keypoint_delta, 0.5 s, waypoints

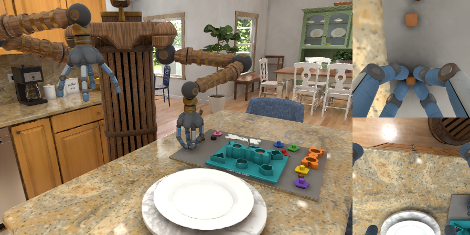R -353 191 969, 0 100 0, 98 0 20, 195, tips 0 -110 179, 109 0 179, 0 109 179, -109 0 179. L 57 512 1130, 0 100 0, 98 0 20, 19, tips 0 19 179, 19 0 179, -1 -20 179, -19 0 179. Base. Camera 543, -1 31 95, 100 3 0

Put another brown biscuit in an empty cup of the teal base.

R500500500 L528443473486500496515500503t500493496i489500494m500512494r511500494 B500500500
